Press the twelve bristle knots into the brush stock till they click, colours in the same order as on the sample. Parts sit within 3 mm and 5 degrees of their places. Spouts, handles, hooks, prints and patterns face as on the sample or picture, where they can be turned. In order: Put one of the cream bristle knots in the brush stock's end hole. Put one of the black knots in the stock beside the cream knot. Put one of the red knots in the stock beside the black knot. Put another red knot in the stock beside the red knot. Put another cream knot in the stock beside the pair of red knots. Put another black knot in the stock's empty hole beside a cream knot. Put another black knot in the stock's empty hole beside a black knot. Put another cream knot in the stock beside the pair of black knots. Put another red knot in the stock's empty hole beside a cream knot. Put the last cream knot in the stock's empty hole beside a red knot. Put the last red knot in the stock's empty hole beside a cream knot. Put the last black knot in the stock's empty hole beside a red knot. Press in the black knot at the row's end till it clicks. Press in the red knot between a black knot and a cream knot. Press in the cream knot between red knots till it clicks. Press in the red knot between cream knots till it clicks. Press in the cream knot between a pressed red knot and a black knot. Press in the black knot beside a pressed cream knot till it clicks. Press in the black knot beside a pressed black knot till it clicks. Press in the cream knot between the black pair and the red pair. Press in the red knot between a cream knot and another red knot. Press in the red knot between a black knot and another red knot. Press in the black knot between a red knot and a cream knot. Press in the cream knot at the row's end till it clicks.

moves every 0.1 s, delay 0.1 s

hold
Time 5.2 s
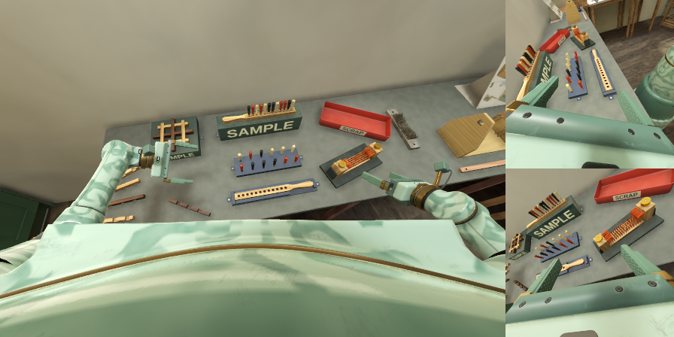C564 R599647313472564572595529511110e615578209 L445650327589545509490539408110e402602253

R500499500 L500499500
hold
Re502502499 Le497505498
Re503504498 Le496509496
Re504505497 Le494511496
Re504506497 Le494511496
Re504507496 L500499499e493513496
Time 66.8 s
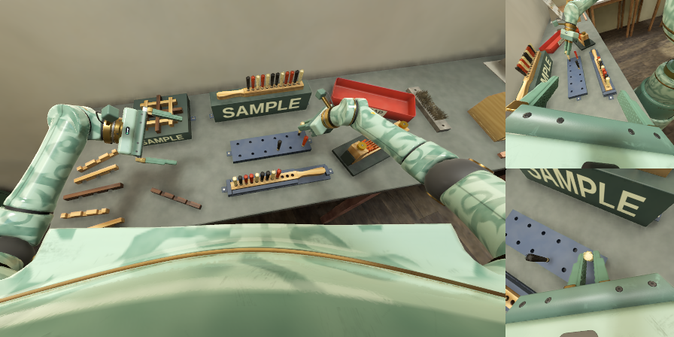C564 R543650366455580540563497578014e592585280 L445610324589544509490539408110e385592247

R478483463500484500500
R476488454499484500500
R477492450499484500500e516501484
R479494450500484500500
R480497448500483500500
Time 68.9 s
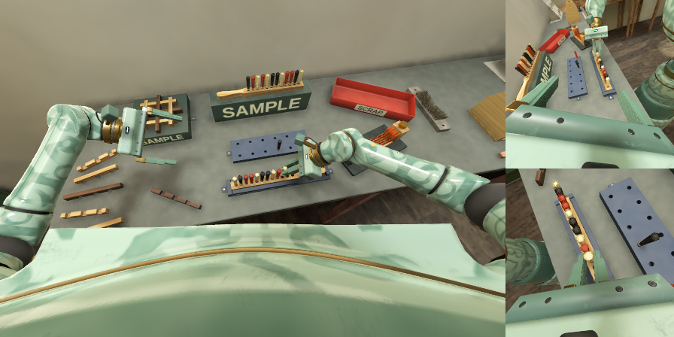C564 R522650318441580506506497600014e606584268 L445610324589544509490539408110e385592247

R500509500
R500505500
hold
hold
R500502500500500500516
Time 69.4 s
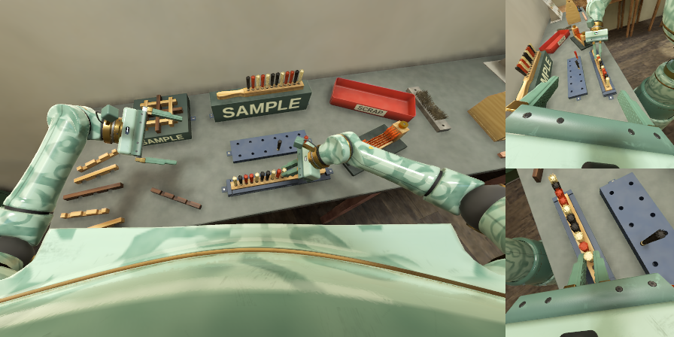C564 R522653318440580506506497600014e604585267 L445610324589544509490539408110e385592247

hold
hold
R500499499
R500495499
R500489500500501500500
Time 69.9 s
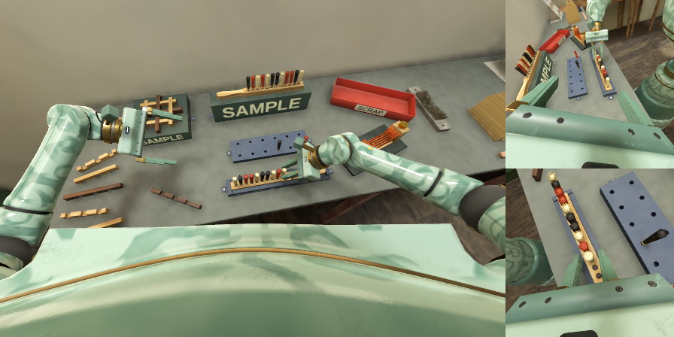C564 R522653318440580506506497600030e604585267 L445610324589544509490539408110e385592247

R501480502500504500500
R503472505500508500500
R510474514500511499500
R519484528500512499500
R526494538499512500500
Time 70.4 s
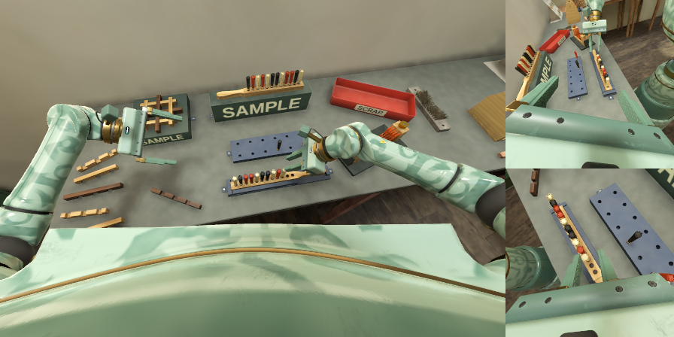C564 R525642323442581514518497598030e608582267 L445610324589544509490539408110e385592247

R528500542499512500500
R528503542500512500500
R527504541501512499500
R527508540500512499500
R526513539500512499500
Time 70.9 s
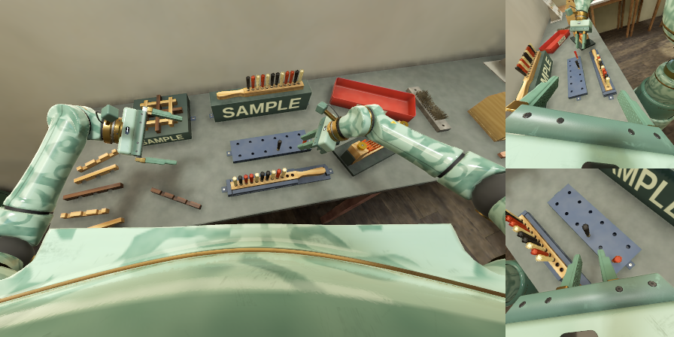C564 R539643344447581525539498592030e607580271 L445610324589544509490539408110e385592247

R520519529501511499500
R510525514501509499500
R503524503500506499500
R500518499
R500509499501501500500
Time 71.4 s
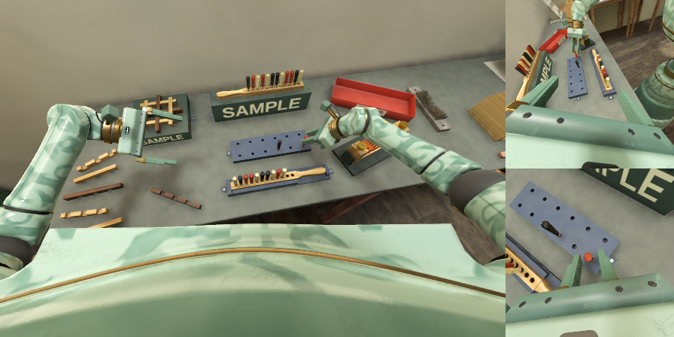C564 R546654354452582532553498585030e601583274 L445610324589544509490539408110e385592247

hold
hold
hold
hold
R500500500500500500482
hold
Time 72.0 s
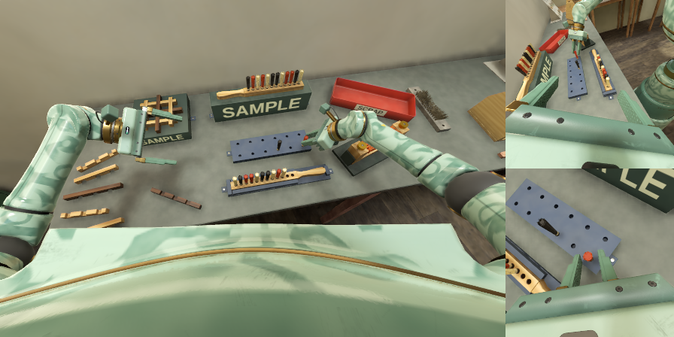C564 R546655354452581533553497585030e600585274 L445610324589544509490539408110e385592247

hold
hold
R500496499500499500500
R500489499500496500500
R496482497500492500500
R489478491500489500500
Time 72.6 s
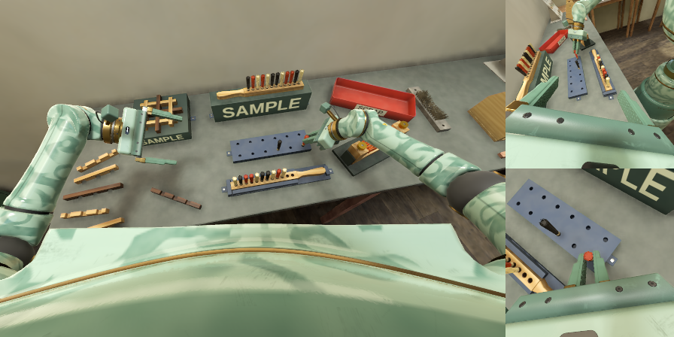C564 R546654354451581532551497586014e601584274 L445610324589544509490539408110e385592247

R481479481499487500500
R476482469499487500500
R473486460500487500500
R475490454500486500500
R478494454500486500500
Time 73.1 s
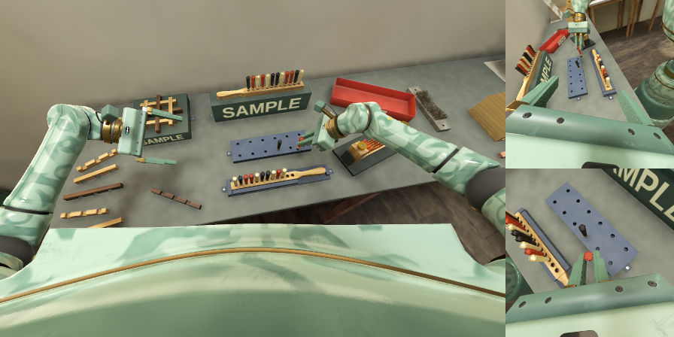C564 R536644342446582521531497595014e606580273 L445610324589544509490539408110e385592247

R481499455499486500500
R485505462499488500500
R490511474500489501500
R495513486500493501500
R498511494499496500500e495507498
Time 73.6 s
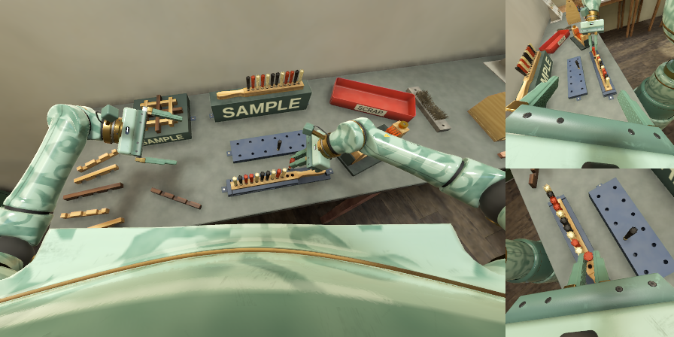C564 R528644322443582508509496600014e609580268 L445610324589544509490539408110e385592247

R499506499
hold
hold
hold
R501502497
R501505494
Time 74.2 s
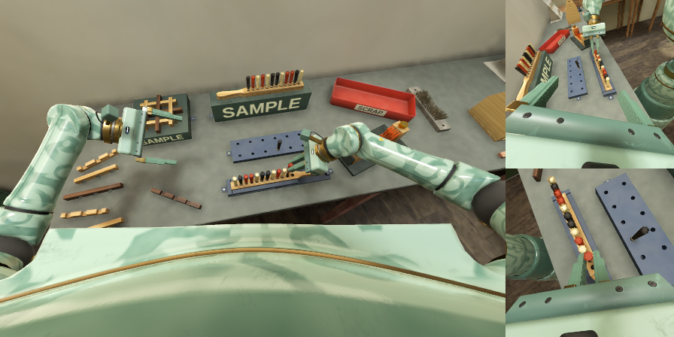C564 R527647321442582505505497600014e607582268 L445610324589544509490539408110e385592247

R500507495
R500508498
R500509500
R500509500
R500506499
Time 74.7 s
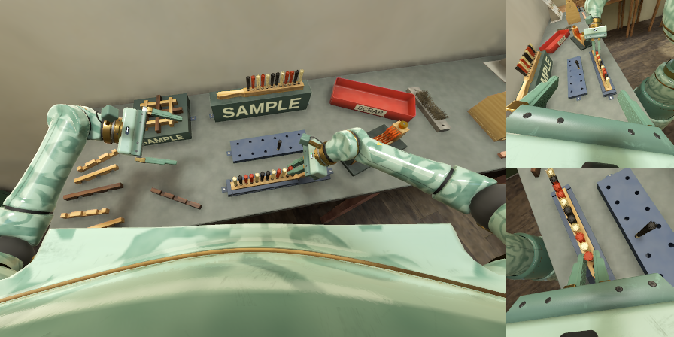C564 R527651319443582505506497600014e607583267 L445610324589544509490539408110e385592247

R500502499
hold
hold
R500501500500500500516
hold
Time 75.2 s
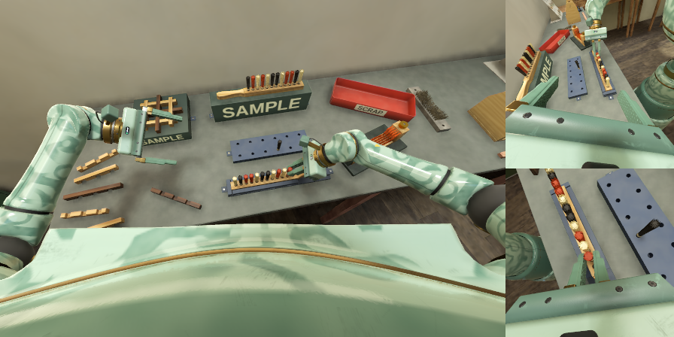C564 R527653319442582505506497600014e606584267 L445610324589544509490539408110e385592247

hold
hold
R500498500
R500492500500501500500
R500485500500503500500
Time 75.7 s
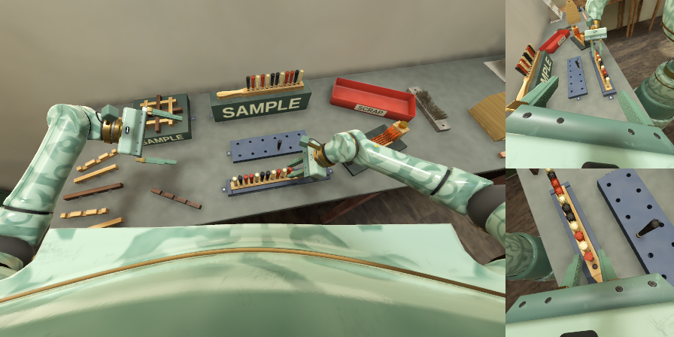C564 R527652319442582505506497600030e606584267 L445610324589544509490539408110e385592247

R499477502500507500500
R498473507500512500500
R495480522500514500500
R492492537500514500500
R491501546501514500500
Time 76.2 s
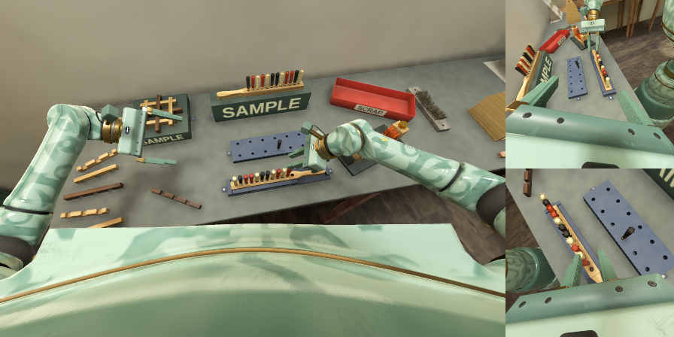C563 R526642325444582515523497597030e608581267 L445610324589544509490539408110e385592248

R491507546501515500500
R491512544500515500500
R492516540500514500500
R495521527501512500500
R498524512501510500500
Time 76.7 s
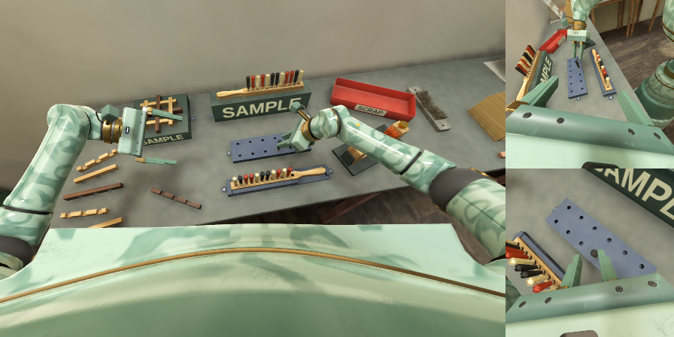C564 R521648348450582528547498588030e595586276 L445610324589544509490539408110e385592247

R500520502501506500500
R501512500
R500506500
hold
hold
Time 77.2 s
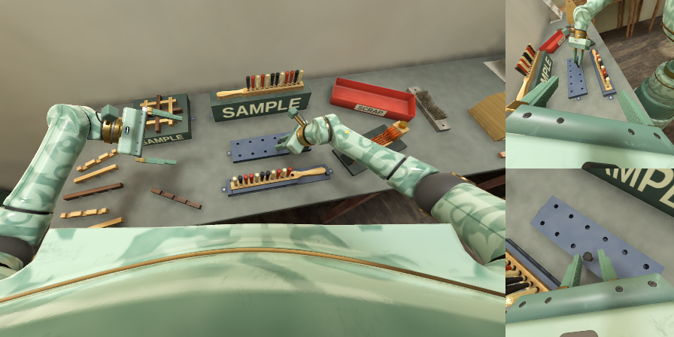C564 R521655349452581533553497585030e589590276 L445610324589544509490539408110e385592247

hold
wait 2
R500499499500500500482
hold
hold
R500500500
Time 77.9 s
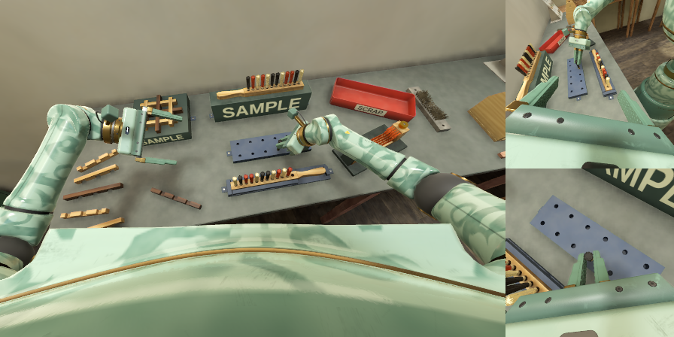C564 R521655349452581533553497585014e589590276 L445610324589544509490539408110e385592247

R500496500500498500500
R500488500500495500500
R502480496500491500500
R504474488500487500500
R510474475500484499500
R515480461499483500500
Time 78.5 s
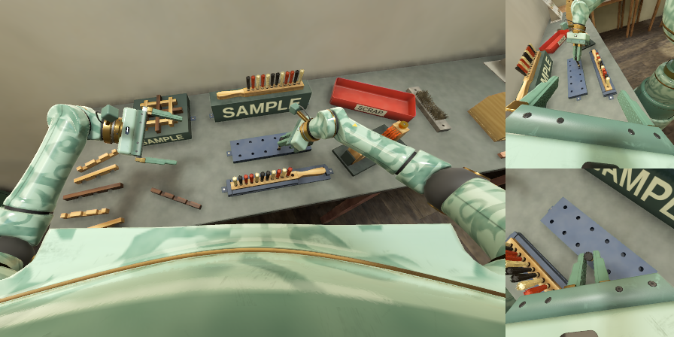C564 R522648347448581527542497590014e594586277 L445610324589544509490539408110e386592247

R518489452499483500500
R518496450500483500500
R515504458500484500500
R511511471499487500500
R506514483499491500500
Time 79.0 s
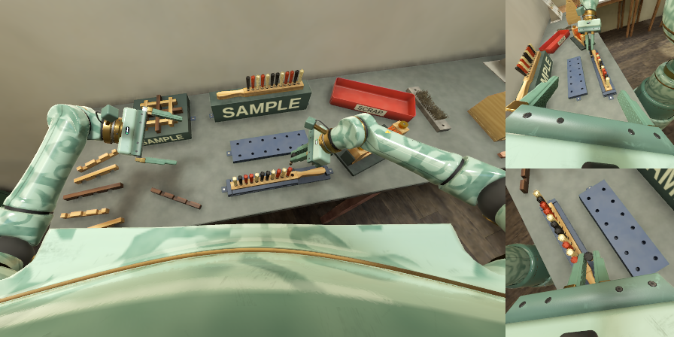C564 R530643326443582512514496599014e609579269 L445610324589544509490539408110e385592247

R503511493
R500507498499498500500
hold
R500500500500500500500
hold
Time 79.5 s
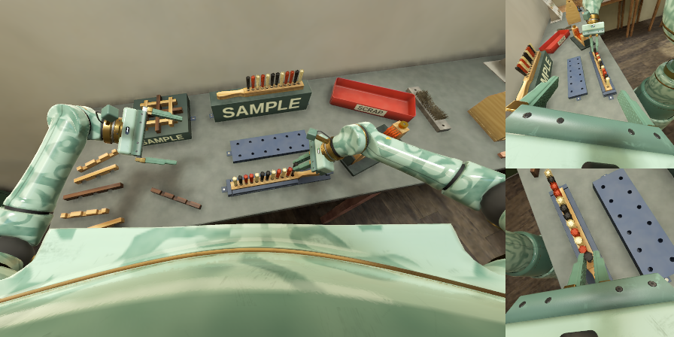C564 R531648321443582505506497600014e609580267 L445610324589544509490539408110e385592247

hold
hold
R500502496
R499505494
R499507495
R500508498
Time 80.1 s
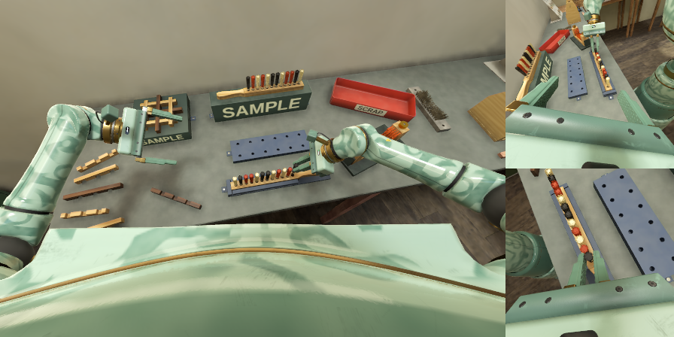C564 R531649320443582506506497600014e610580266 L445610324589544509490539408110e385592247

R500509500
R500509500
R500506500
hold
hold
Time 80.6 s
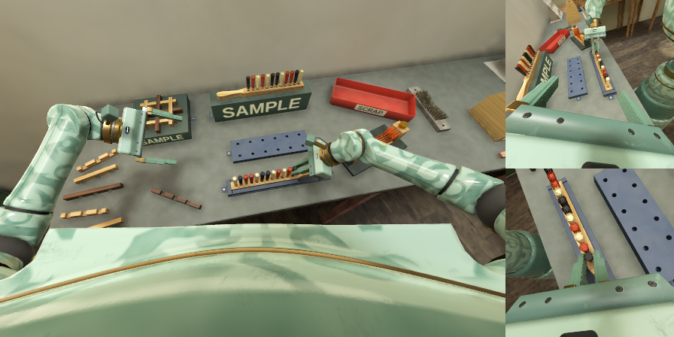C564 R531653320443582506506497600014e608582266 L445610324589544509490539408110e385592247

hold
R500501499500500500510
hold
hold
R500500500
R500495500
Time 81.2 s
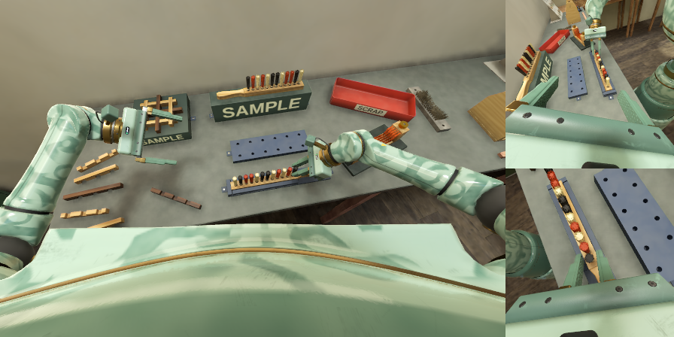C564 R531653320442582506506497600024e608582266 L445610324589544509490539408110e385592247

R500487500
R499481500499499498500
R496480500497498496500
R495484500497498495500
hold
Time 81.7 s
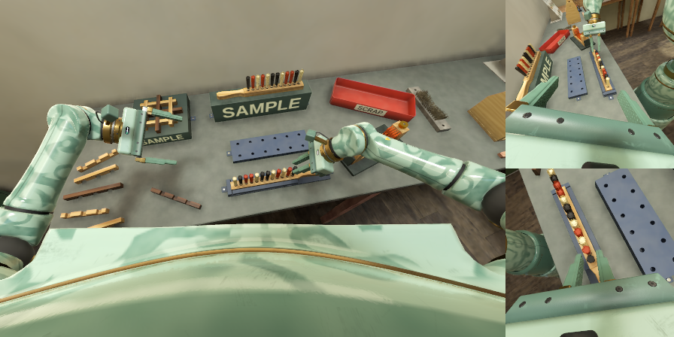C564 R531647320445583504505499600024e609579268 L445610324589544509490539408110e385592247

R499498500
hold
R500499500500500500476
hold
hold
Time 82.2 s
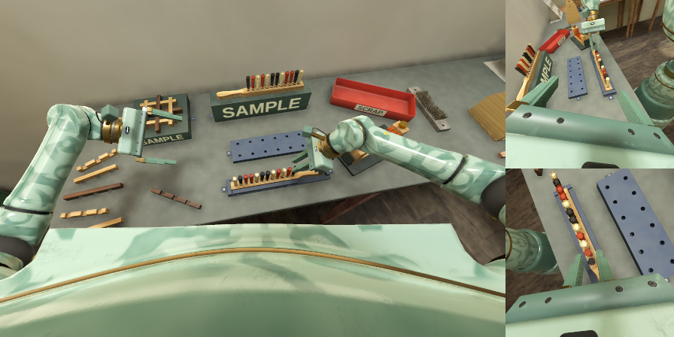C564 R530644320447585502504500600023e609578270 L445610324589544509490539408110e385592247

hold
R500503499
R500509499
R501513499
R502514499
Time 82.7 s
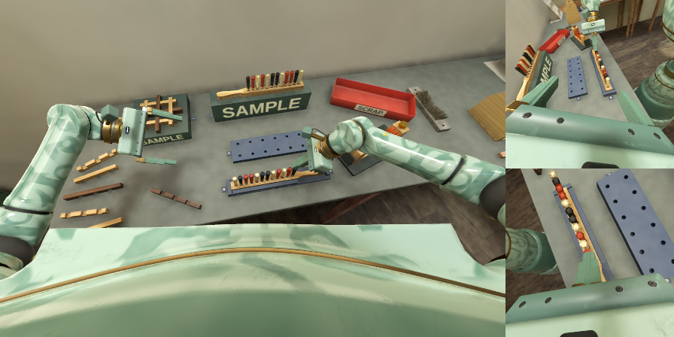C564 R529646320447585502504500600000e609579270 L445610324589544509490539408110e385592247

R502518498
R502519498
R502520498
hold
hold
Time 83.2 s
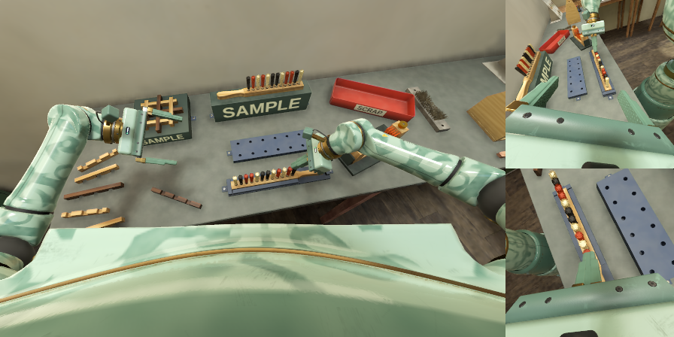C563 R530646321445583503504499600000e609579270 L445610324589544509490539409110e386592248

R501507499
R499496499
R490493499
R483493497
R487502496
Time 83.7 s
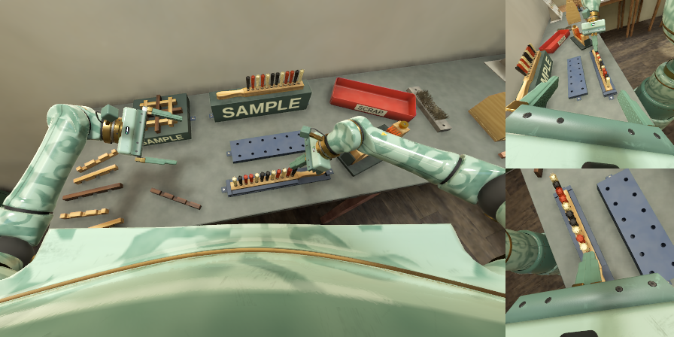C564 R527645319447585502504500600000e608579270 L445610324589544509490539408110e385592247

R496509498
R501514499
R503515498
R503517497
R503518498
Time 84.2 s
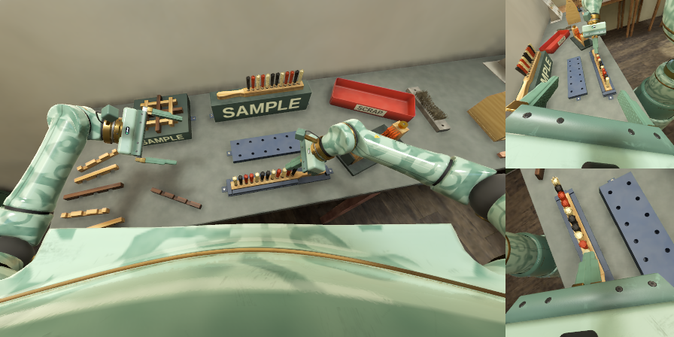C563 R525646320446584503504499600000e606581272 L445610324589544509490539408110e386592248

R503519498
hold
hold
R501506499
R499496499e498501501
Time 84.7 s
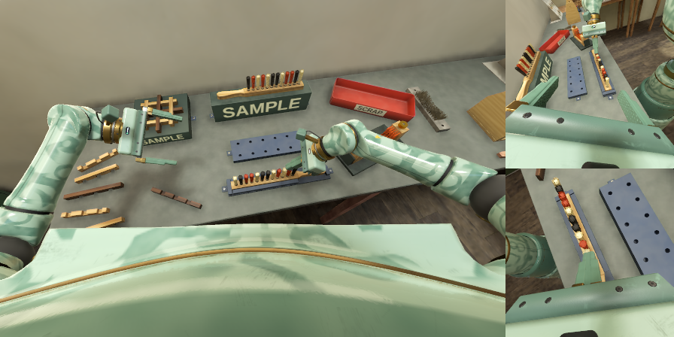C563 R525646320445584503504499600000e607581271 L445610324589544509490539408110e386592248

R490493499
R484493497500500500500
R487502496
R496510498
R501514499
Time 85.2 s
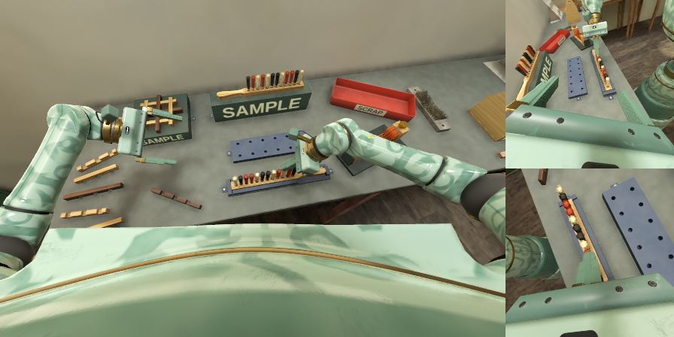C564 R520646318446584502504500600000e604582272 L445610324589544509490539408110e386592248

R504515499
R504517497
R504519497
hold
R504519498
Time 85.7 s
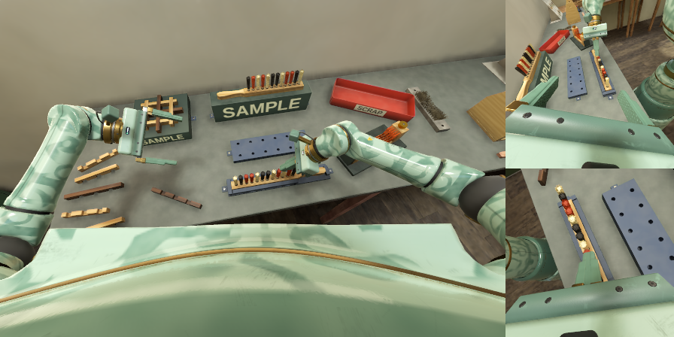C563 R520647319444583503504499600000e604583272 L445610324589544509490539408110e386592248

hold
hold
R502507499
R499496500
R490493499
R483493497
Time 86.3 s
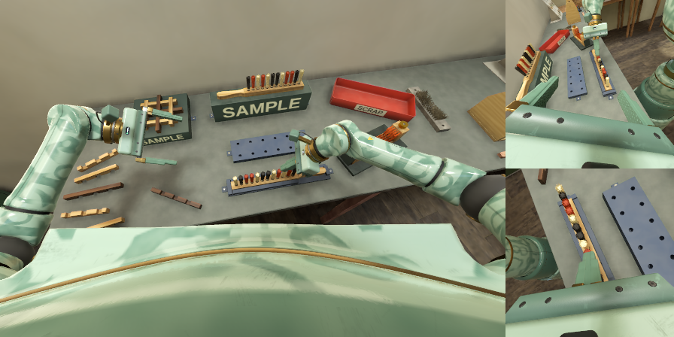C564 R520646318446584502504500600000e604583271 L445610324589544509490539408110e386592247

R488502496
R496510498
R502514499
R504515498
R504517498
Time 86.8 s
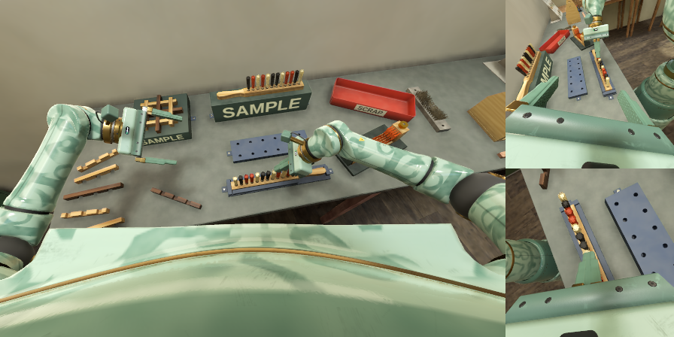C564 R515646318446584502504499600000e601584273 L445610324589544509490539408110e386592248

R504519498
R504520498
hold
hold
R502507499
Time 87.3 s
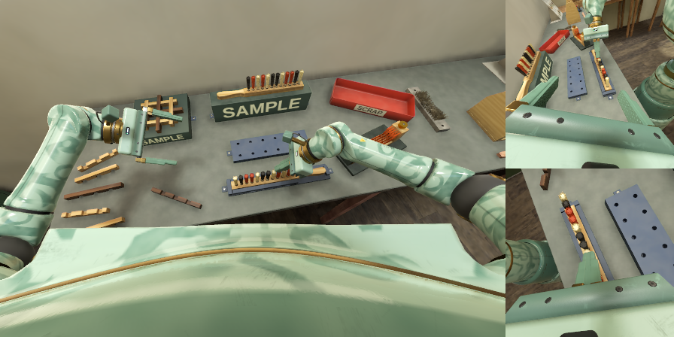C563 R516646318444583503503499600000e602584273 L445610324589544509490539408110e386592248

R499496499
R490493499
R483493497
R488503496
R496510498
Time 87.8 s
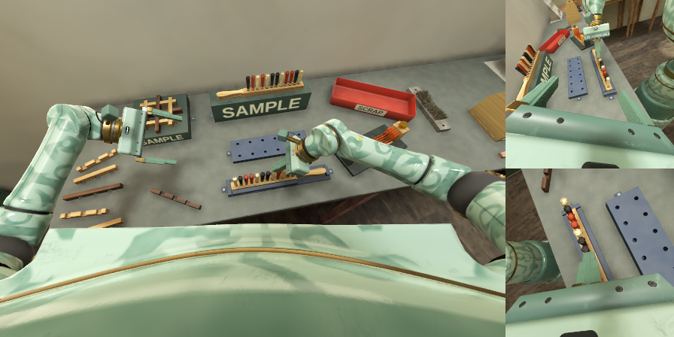C564 R512644317446584502504500600000e599584274 L445610324589544509490539408110e385592247

R502514499
R504515498
R504517498
R504519498
R504520498
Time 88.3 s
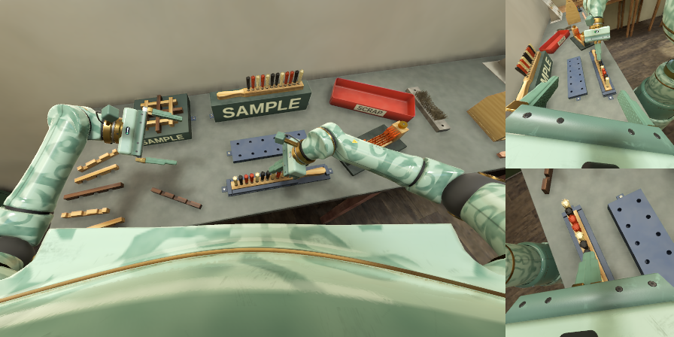C563 R511646317445583503503499600000e599586274 L445610324589544509490539409110e386592248

hold
hold
R502507499
R499496500
R489493499
